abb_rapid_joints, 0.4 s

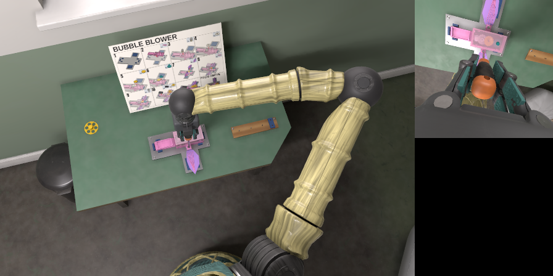R joints 130 64 51 128 101 78 84, 567 -305 949, 0 0 -100, -46 -89 0, 30. Torso joints 579. Base. Camera 155 -78 2141, 28 -21 -94, -61 -79 0
MoveAbsJ [129.9,64.4,50.6,127.9,101.4,78.4,83.9], vmax, fine, tool0;
g_MoveTo 30.5;
Set_torso [579.4];
Set_base [0.0,0.0,0.0];

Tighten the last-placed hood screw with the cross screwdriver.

MoveAbsJ [128.0,65.3,52.9,127.7,101.0,79.6,36.1], vmax, fine, tool0;
g_MoveTo 20.3;
